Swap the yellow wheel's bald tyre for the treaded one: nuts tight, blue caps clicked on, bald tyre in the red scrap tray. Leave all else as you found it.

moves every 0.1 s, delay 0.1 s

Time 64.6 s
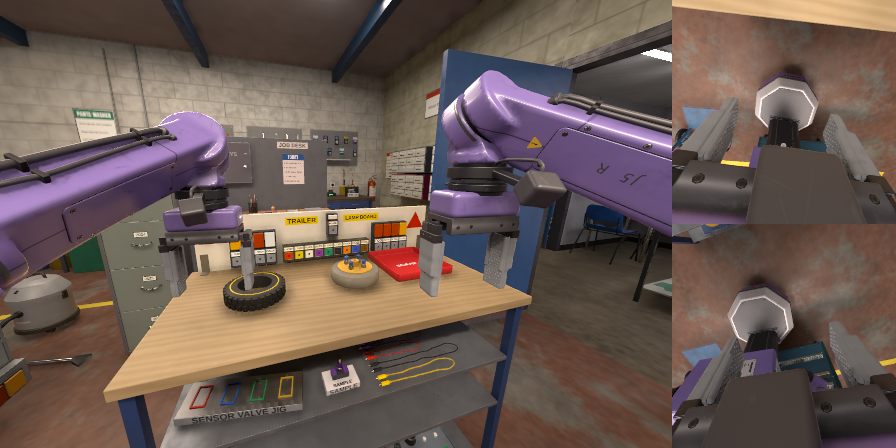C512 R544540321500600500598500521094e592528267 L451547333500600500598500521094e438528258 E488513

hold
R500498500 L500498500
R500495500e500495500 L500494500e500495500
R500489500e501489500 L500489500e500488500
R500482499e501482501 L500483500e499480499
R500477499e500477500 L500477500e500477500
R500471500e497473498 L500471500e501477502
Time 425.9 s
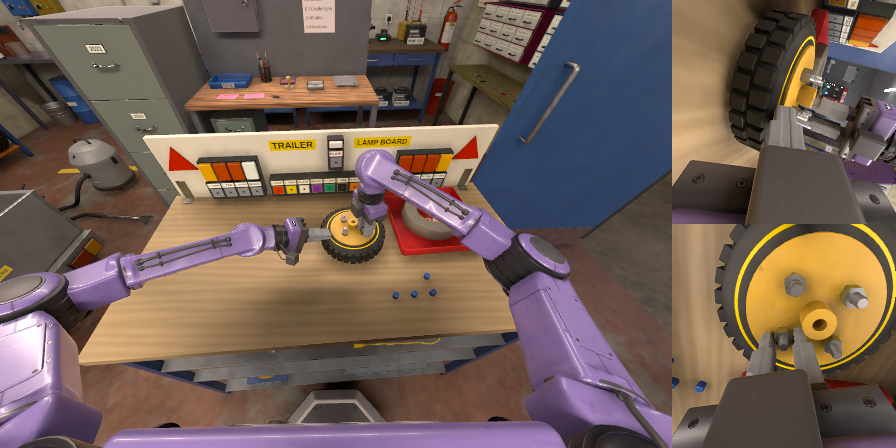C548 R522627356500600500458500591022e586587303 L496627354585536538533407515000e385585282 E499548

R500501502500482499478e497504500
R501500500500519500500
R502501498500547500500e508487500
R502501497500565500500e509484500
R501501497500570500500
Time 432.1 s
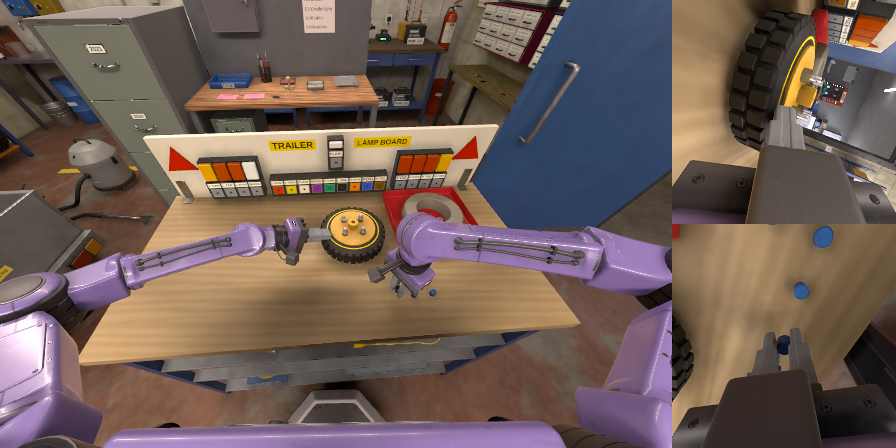C548 R540634313500600501556501417015e617566282 L496627354585536538533407515000e385585283 E499548

R474453533499501500500e471474522
R465472546e459482532
R458488554e451491537
R456497558e447497536
R455500558501501500500e444502533
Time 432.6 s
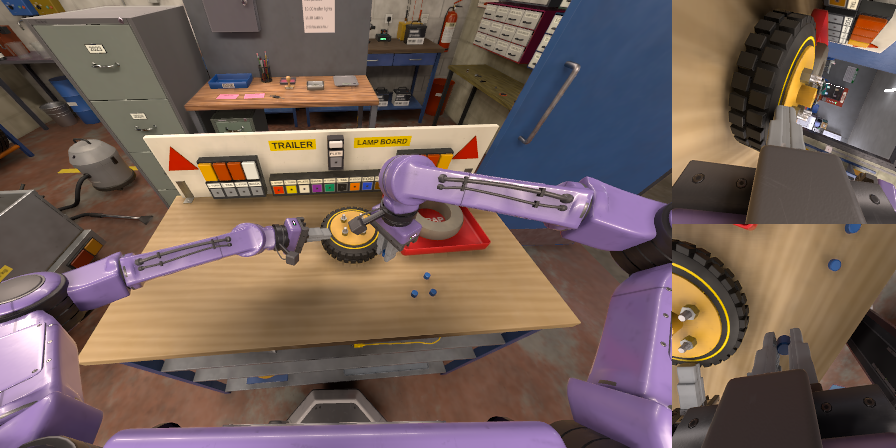C548 R528612328500600499556499417015e604555292 L496626354585536539533407515000e385585283 E499548

R456502557e442507529
R461504551
R470509540
R481515527
R491521514
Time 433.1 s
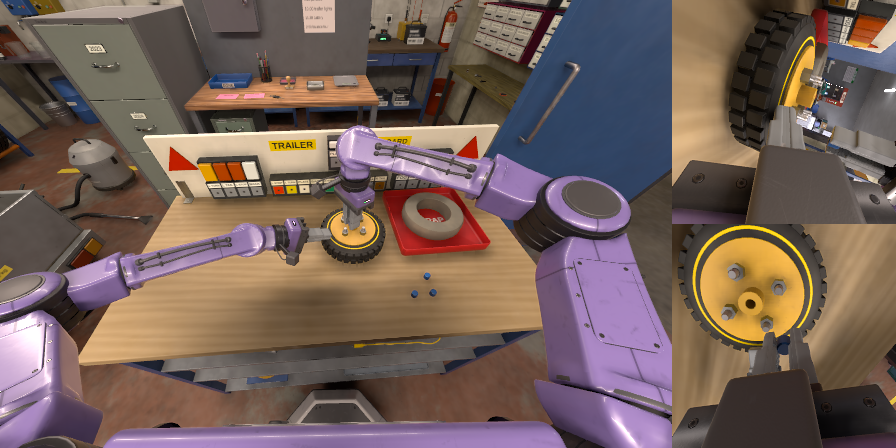C548 R510612351501600499555499416015e579557304 L496627354585536539533407515000e386585283 E499548

R497521507
R500517503
R500513502e502509501
R500511501
R500508501
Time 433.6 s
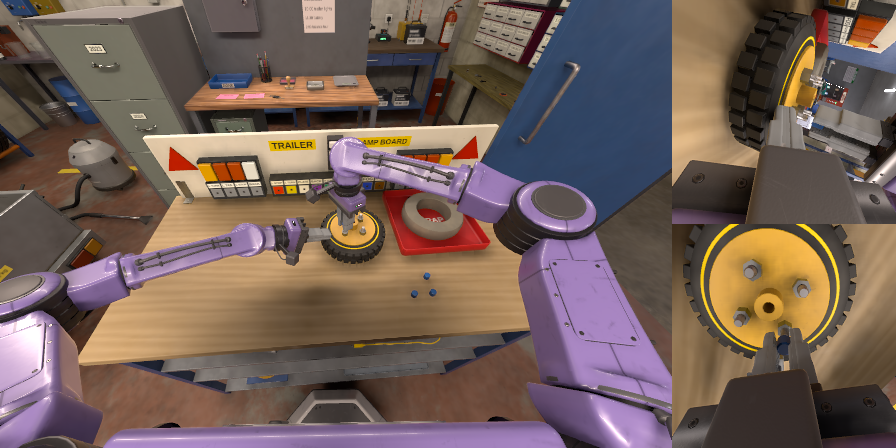C548 R507619355500600500555500416015e575561306 L495627354585536539533407515000e385585283 E499548

R500504501
hold
R500502501
hold
hold
R500504501
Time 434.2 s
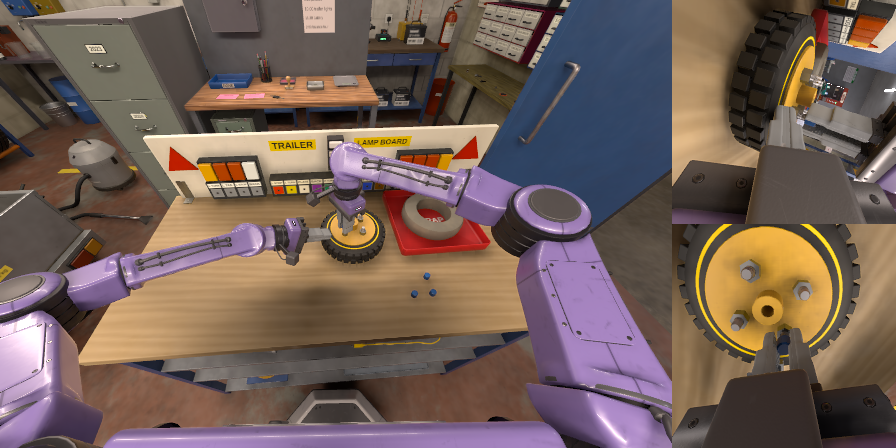C548 R507622354500600500555500416015e575562306 L496627354585536539533407515000e385585283 E499548

R500507501
R500509501
R500509501
R500510501
R500513501
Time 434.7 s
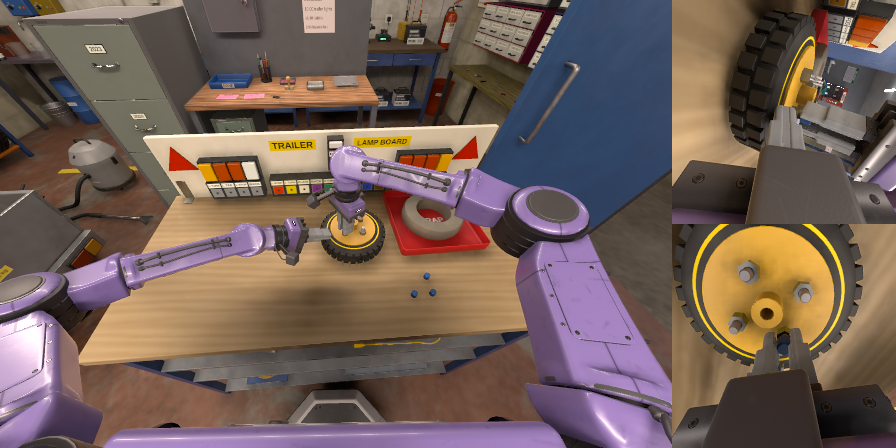C548 R507624355500600500555500416015e575563306 L495627354585536539533407515000e385585283 E499548

hold
R500513501499500500500
R500509501
R500505501
R500501501
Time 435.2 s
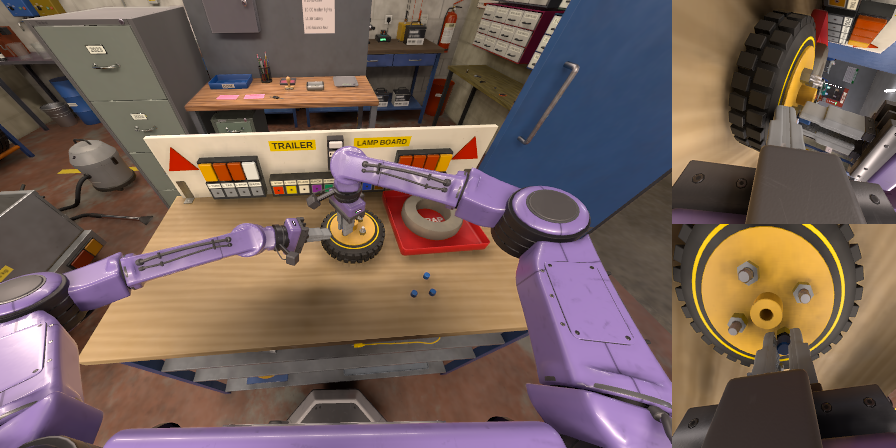C548 R507624355500600501555501416015e576563307 L495627354585536539533407515000e385585283 E499548

R500497501e499501501
hold
hold
hold
R499496501500500500511
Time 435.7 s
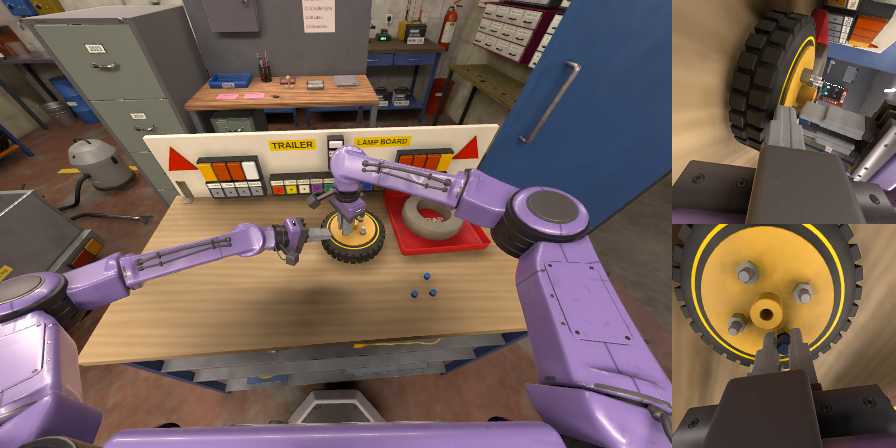C548 R508624354500600500555500416015e576563306 L495627354585536539533407515000e385585282 E499548

hold
hold
hold
R501501501
R501493501
R501483501
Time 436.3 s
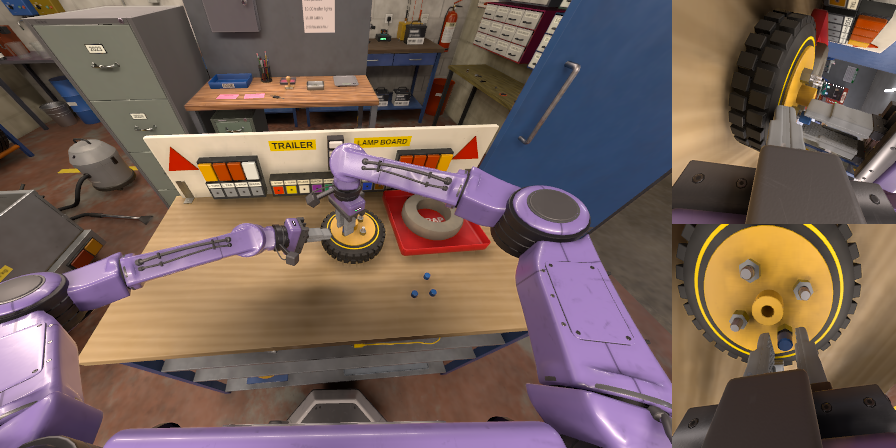C548 R507622354500600500555500416026e575563306 L496627354585536539533407515000e385585282 E499548

R505475497
R511474491e514487494
R525481479e532489489
R538490468e547492483
R547497459e558493475
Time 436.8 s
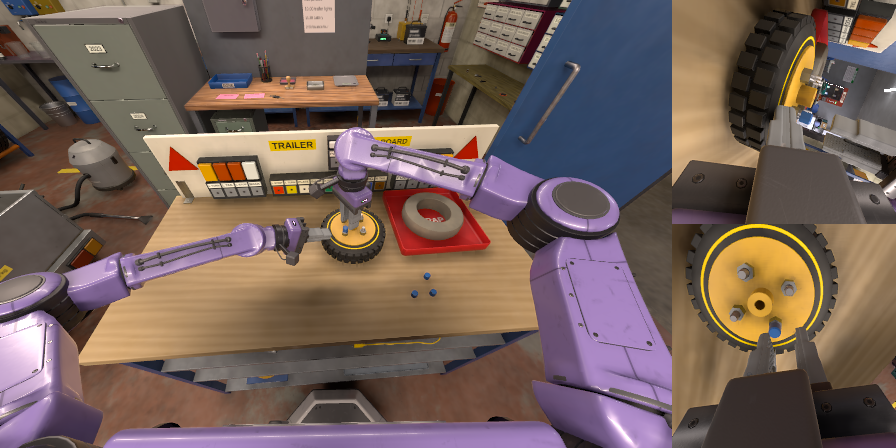C548 R510613352500600500555500416026e581557304 L496627354585536539533407515000e386585283 E499548

R551500455e560498470
R552501453e558501465
R552502453e556504460
R552504453e553509456
R550509455499500500503
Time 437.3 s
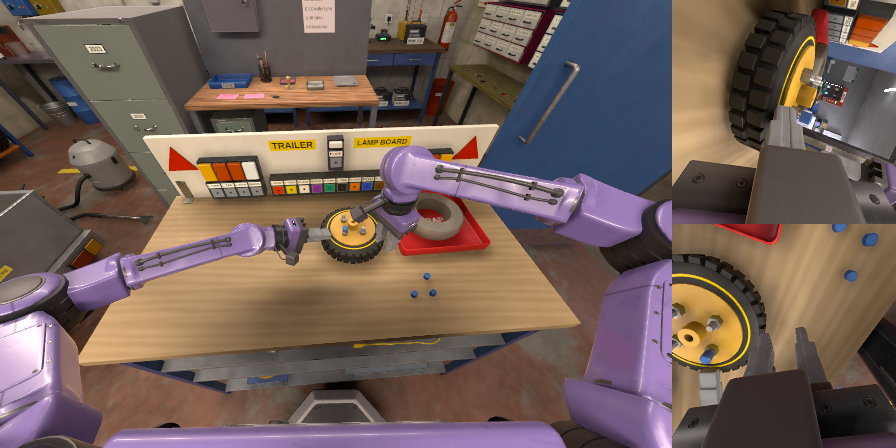C548 R534612331500600501555501416026e607556290 L495627354585536538533407515000e385585282 E499548

R544524461
R535540470
R521554482
R509558492e506524495
R502549498
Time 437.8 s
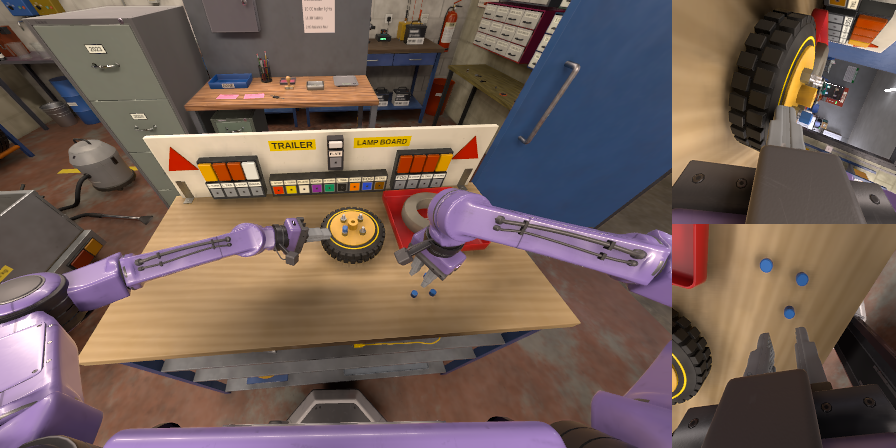C548 R552624315499600501555501416029e624565272 L495627354585536538533407515000e385585283 E499548

R500537500
R500525501
R500519501
R500511501
hold
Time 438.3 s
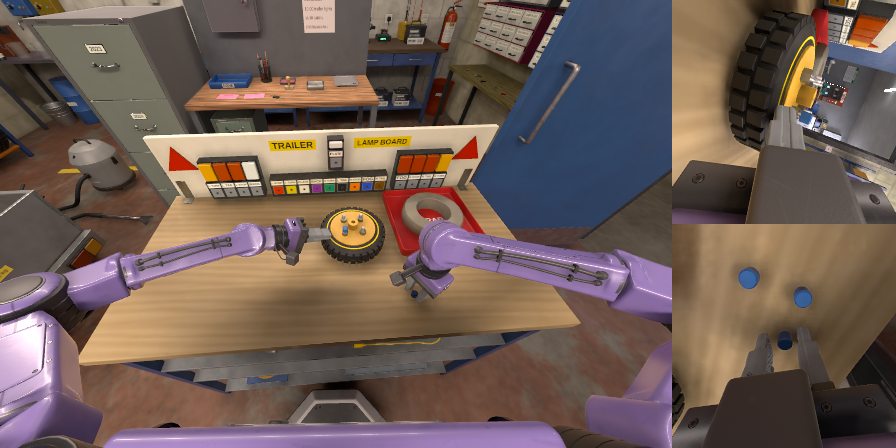C548 R552640314500600500555500416029e624571273 L495627354585536538533407515000e385585283 E499548

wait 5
R500500501
hold
hold
R500500501499500500471
hold
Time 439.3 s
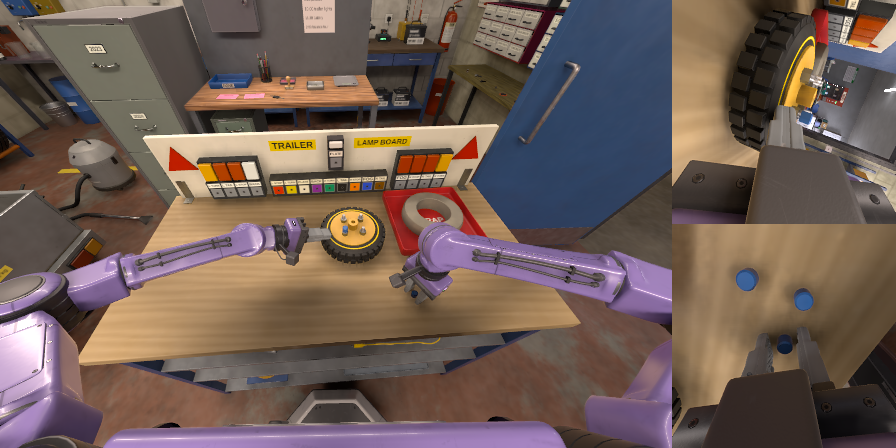C548 R552642314500600500555501416029e624571273 L496627354585536538533407515000e385585282 E499548

hold
hold
R500494501
R500483501
R500466502
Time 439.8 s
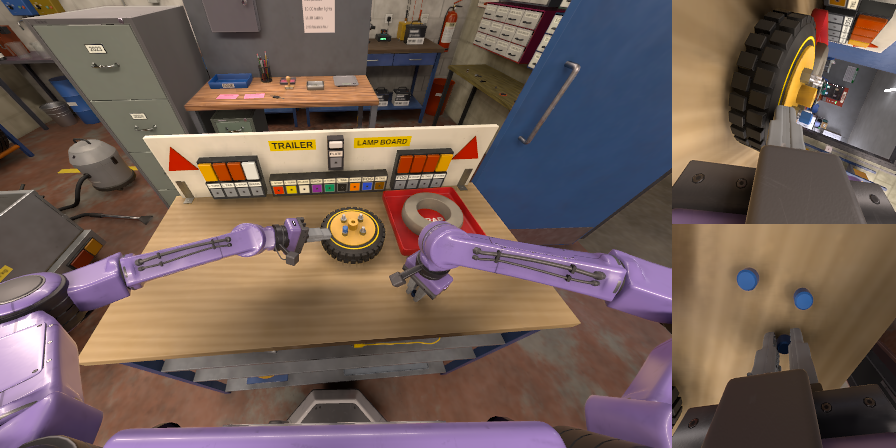C548 R552641314500600500555500416015e624571273 L496627354585536538533407515000e385585282 E499548

R500450502e500484496
R495441508e495480503
R489440519e488477513
R480452534e477475527
R472470549e467480538
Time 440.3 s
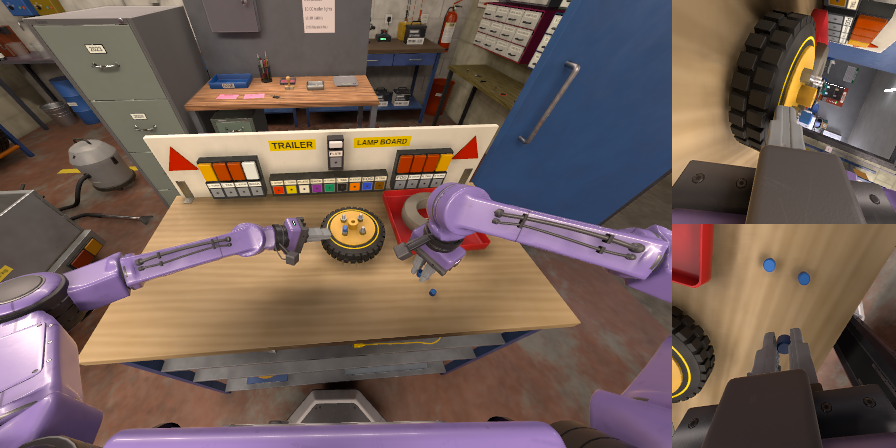C548 R550617318500600500555500416015e623563274 L495626354585536539533407515000e385585283 E499548

R466487558e458486544
R463496562e454495544
R463500562e450498541
R463502562e448502537
R463502562e445505533
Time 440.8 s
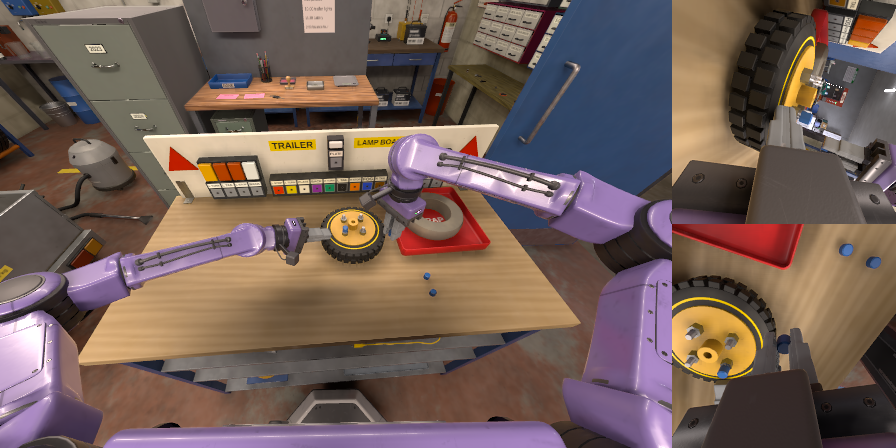C548 R535611343500600498555499416015e604557292 L496627354585536539533407515000e385585283 E499548

R464502561e441506529
R469505553e446508522
R476509541e457511515
R486515526502500500500
R494520514
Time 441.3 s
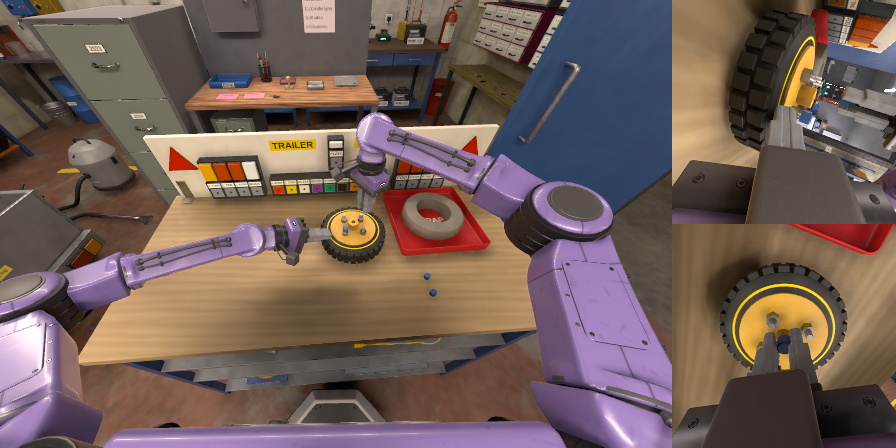C548 R521613366500600499555499416015e579560305 L496627354585536539533407515000e386585283 E499548

R499521506
R500517503
R500513502
R500510501
R500508501
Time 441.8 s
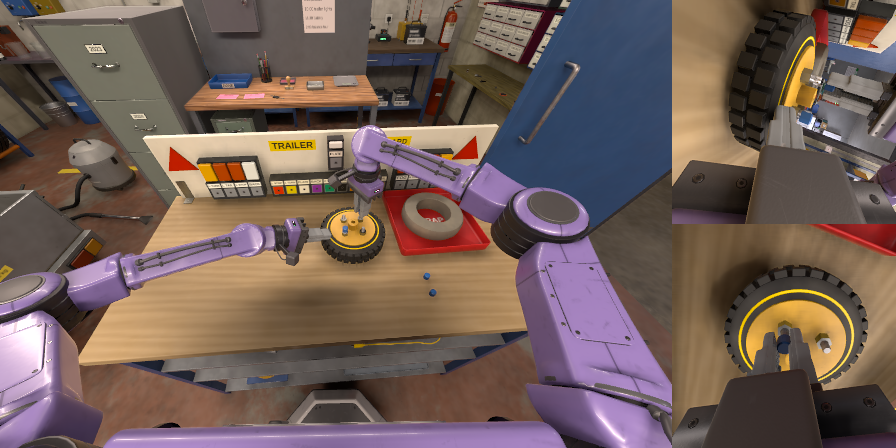C548 R520620368500600500555500416015e576564306 L495627354585536539533407515000e385585283 E499548

R500505501
hold
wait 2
R500504501
R500507501
R500510501
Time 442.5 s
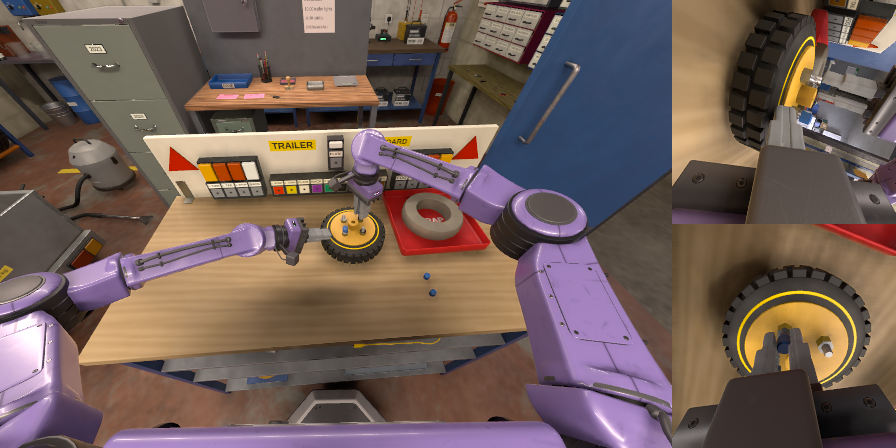C548 R520622368500600500555500416015e576565306 L496627354585536539533407515000e385585283 E499548

R500510501
R500511501e501509501
R500513501e501510501
R500514501e500508501
R500513501
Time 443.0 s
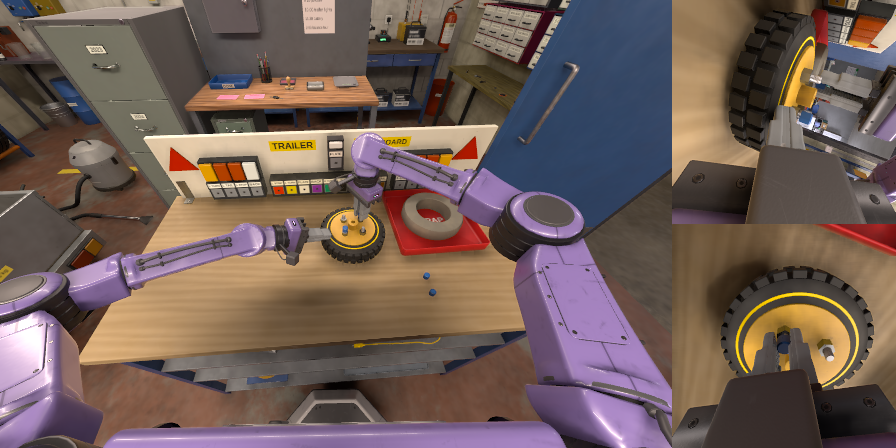C548 R520623369500600501555501416015e576566307 L495627354585536539533407515000e386586283 E499548

R500510502
R500506502
R500502502
R500499501
R500498501
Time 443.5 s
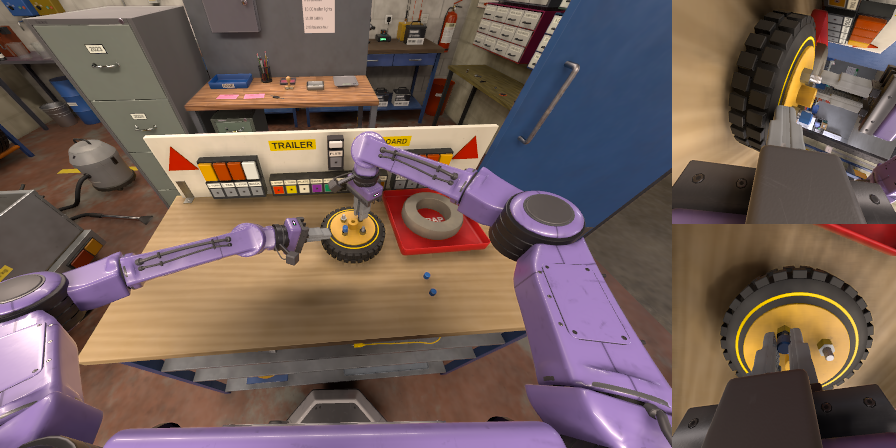C548 R520623369500600500555500416015e576565307 L495626354585536539533407515000e385585283 E499548

hold
hold
hold
hold
R500496502
R500492501
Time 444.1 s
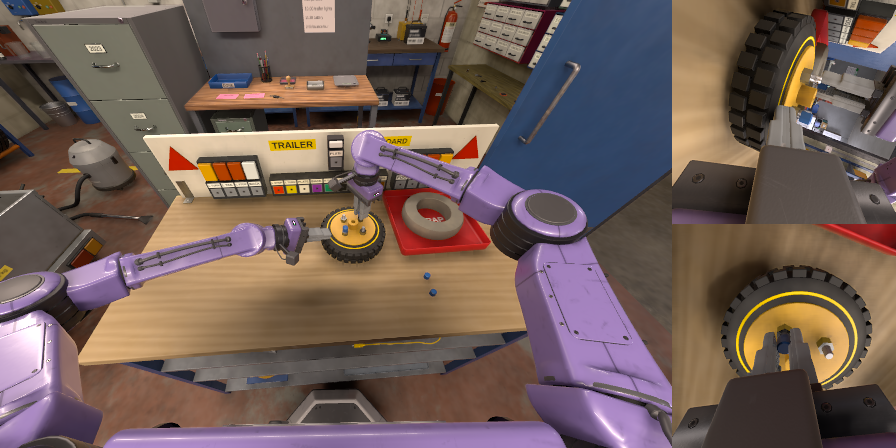C548 R520622368500600500555500416015e576565306 L496626354585536539533407515000e385585283 E499548

R500495501
R500503501
R500509501
R500510501500500500510
R500507501500500500507
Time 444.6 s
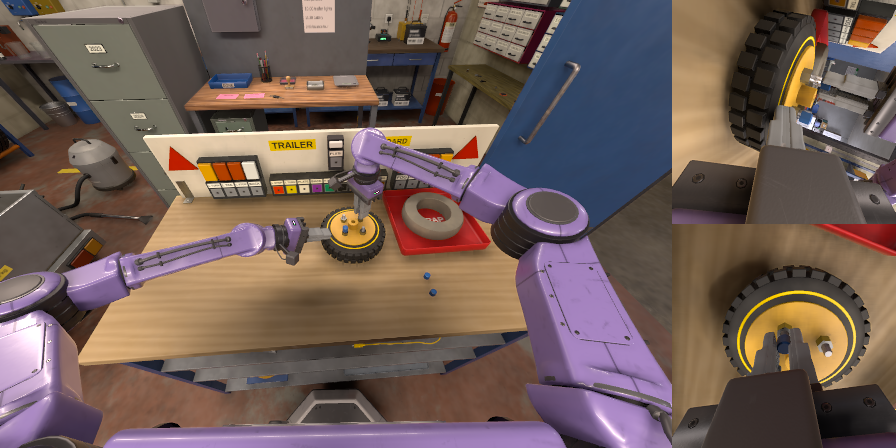C548 R520622368500600500555500416015e576564306 L496626354585536539533407515000e385585283 E499548

hold
hold
R500500501
R500496501
R500491501e500499500
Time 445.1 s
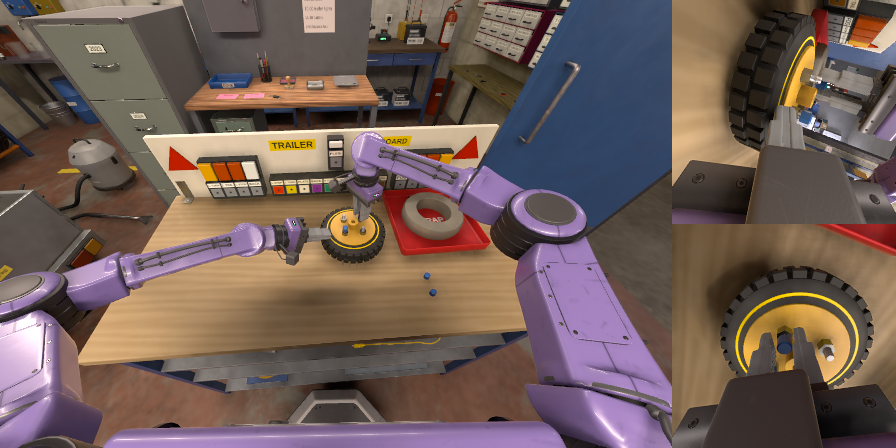C548 R520623368500600500555500416022e576565306 L496626354585536539533407515000e385585283 E499548

R500488501
R500488501
R500492501
R500496501
hold
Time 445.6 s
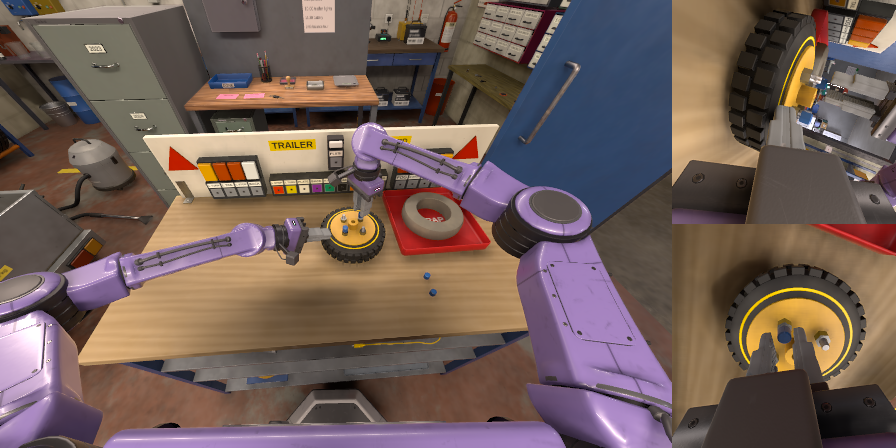C548 R520618368500600500555500416022e576563306 L496626354585536539533407515000e385585283 E499548

R500501502500500500478
hold
R500501501
hold
R500501501
R500505501
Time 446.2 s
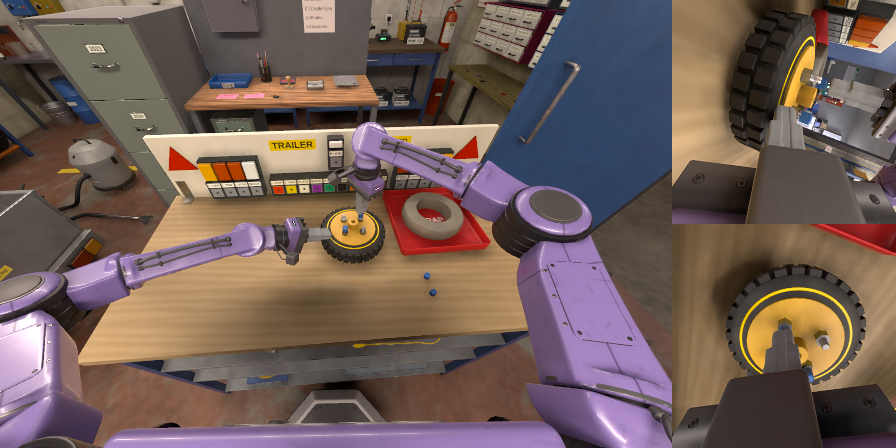C548 R520618368500600501555501416000e576563306 L496626354585536539533407515000e385585283 E499548

R500508501
R500507501
hold
hold
R500506501
R500510501
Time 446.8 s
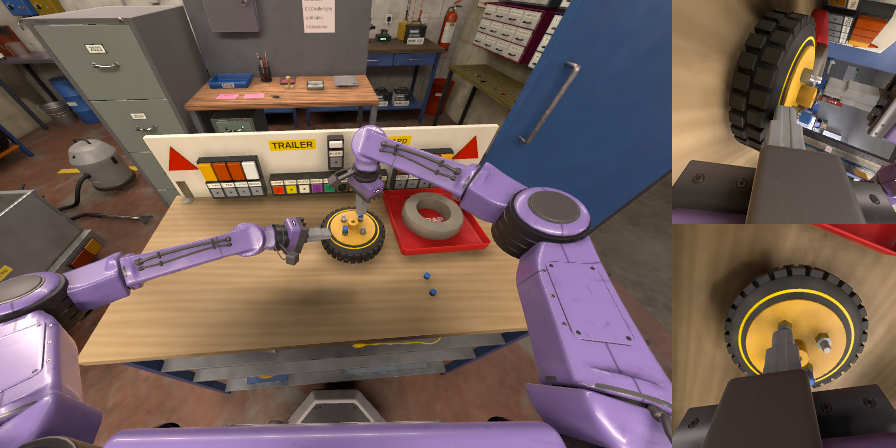C548 R520620368500600501555501416000e576564306 L496626354585536539533407515000e385585283 E499548

R500514501
R500518501
hold
hold
R500514502
R500510502
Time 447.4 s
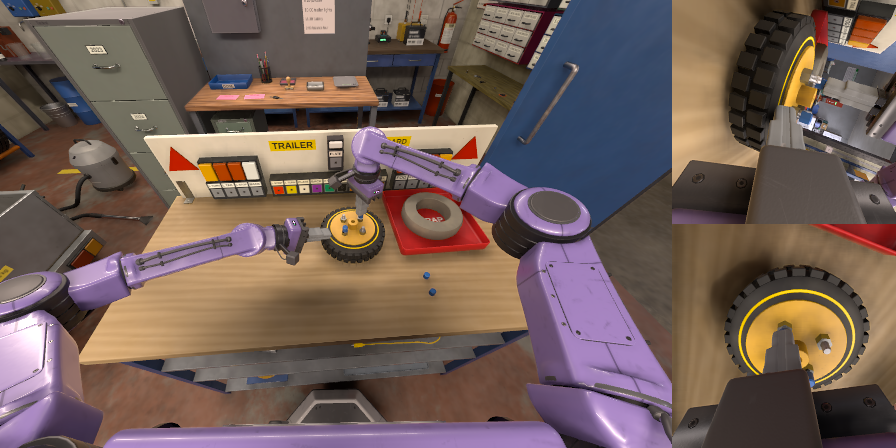C547 R520620369500600502555502416000e576564307 L495627355585536539533407515000e386585284 E499548

R500506502498500500500e499505501
R500503502
hold
hold
hold
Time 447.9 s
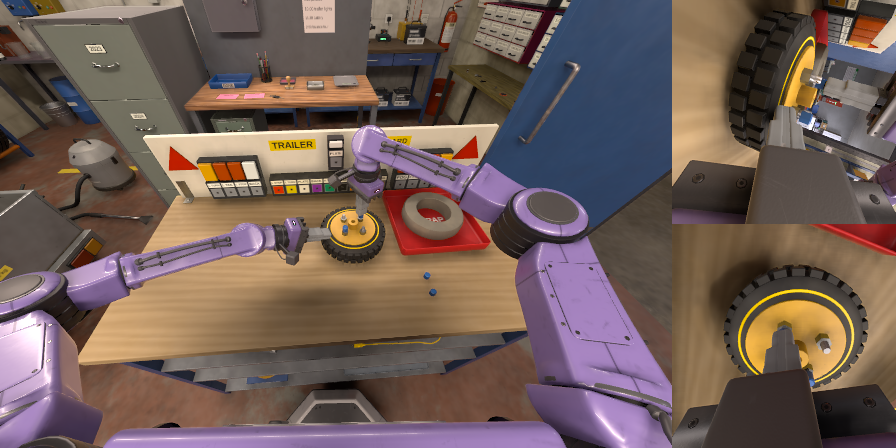C548 R520620368500600500555500416000e576564307 L495626354585536539533407515000e385585283 E499548

R500493501
R502483499
R509477490500496500500
R519479479500491500510e531490490
R531487465500485500506e550496483
R541495454500481500507e560499476
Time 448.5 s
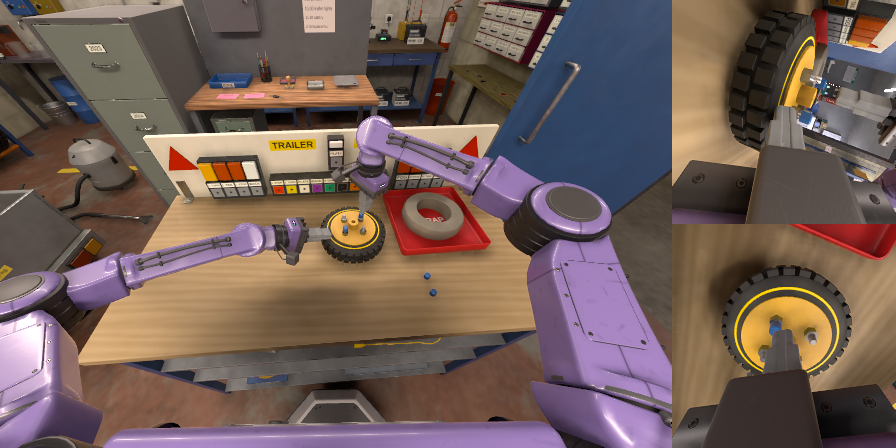C548 R522614366500600500557500418000e581560304 L496626354585536539533407515000e386585283 E499548

R546499447499479500500e564503469
R548501445499478500504e562507463
R547501444499477500500e556507459
R547501444499477499505e552508454
R547502444498477499500e548511450
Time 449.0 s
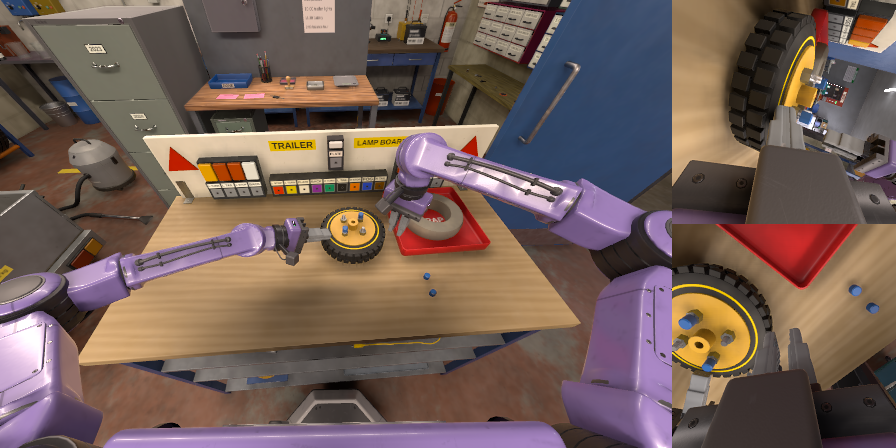C548 R542612342499600501581501442013e609562290 L495627354585536538533407515000e385585282 E499548

R547506446498477499506e544515446
R542520451498480500500e536518447
R535536459499483500503e528521451
R522552474e517523468
R511559488499495499500
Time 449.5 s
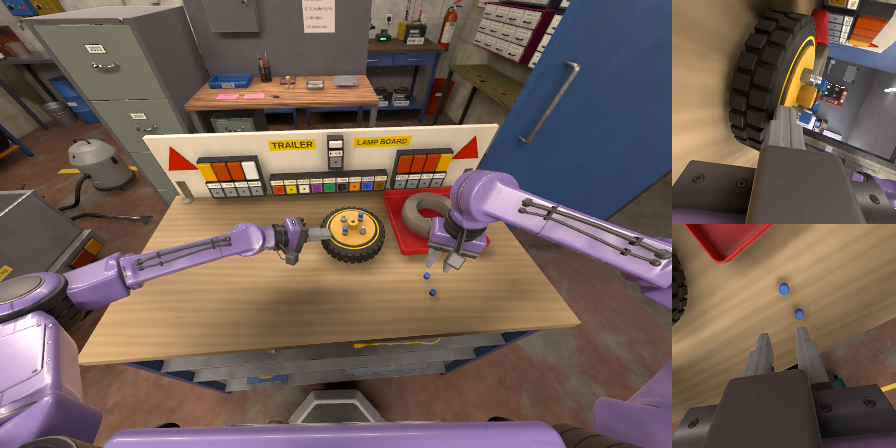C548 R562617318499600501596501471027e628569266 L495626354585536538533407515000e385585283 E499548

R503553497
R501541500
R500528501
R500520501
R500511501
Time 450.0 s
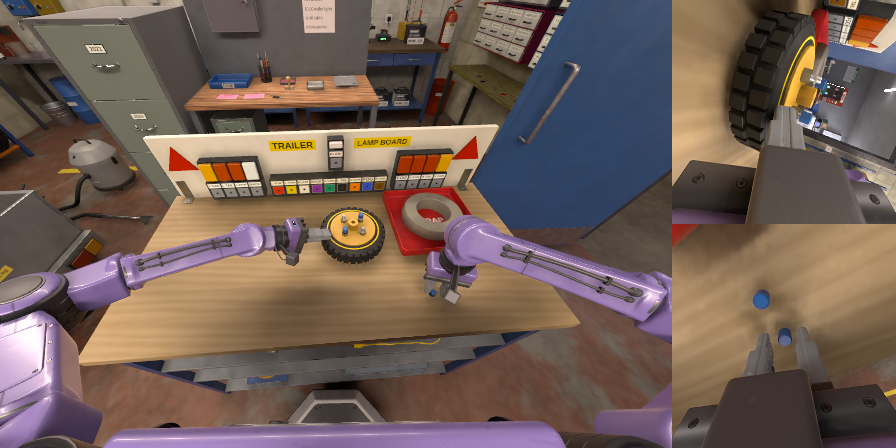C548 R565638315500600500597500475027e630575263 L496627354585536538533407515000e385585282 E499548

hold
hold
hold
R500501501500500500472
hold
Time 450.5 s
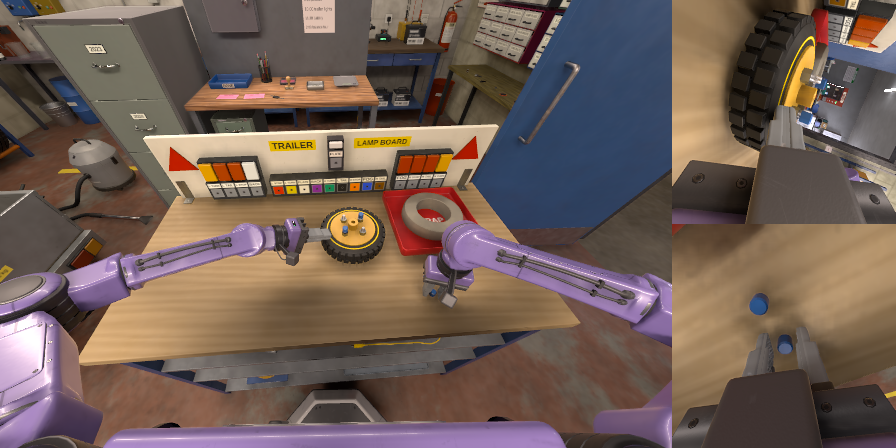C548 R565642315500600500597500475027e629576263 L495627354585536538533407515000e385585283 E499548

hold
hold
R500493501
R500480501
R500462501
R499445502
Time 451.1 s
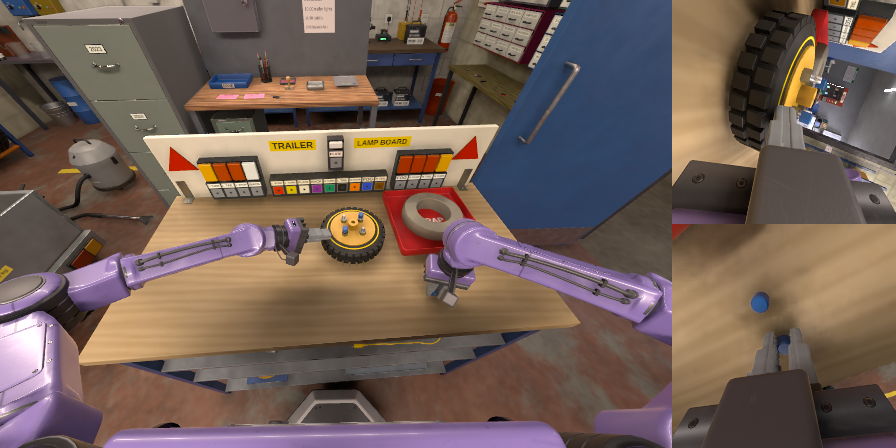C548 R565639315500600500597500475015e630575263 L495627354585536538533407515000e385585282 E499548

R491438510499497500500
R478441521499490500500e485482531
R463456534499483500500
R452475545500477500500
R446490551500474500500
